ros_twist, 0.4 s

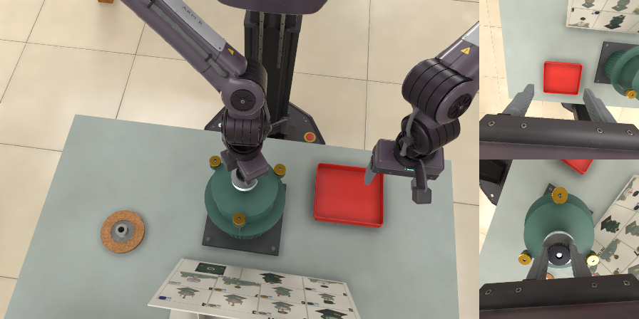R 456 7 281, 0 0 -100, 80 60 0, 33. L 459 296 349, 0 0 -100, 2 -100 0, 79. Base. Camera 842 75 1178, -42 -8 -90, -16 99 -2

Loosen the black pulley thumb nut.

right_twist: {linear: {x: -0.001, y: 0.000, z: 0.001}, angular: {x: 0.00, y: 0.00, z: 1.20}}
right_gripper: {position: 0.048}
left_twist: {linear: {x: 0.000, y: 0.000, z: 0.000}, angular: {x: 0.00, y: 0.00, z: 0.00}}
left_gripper: {position: 0.079}
cmd_vel: {linear: {x: 0.000, y: 0.000}, angular: {z: 0.000}}
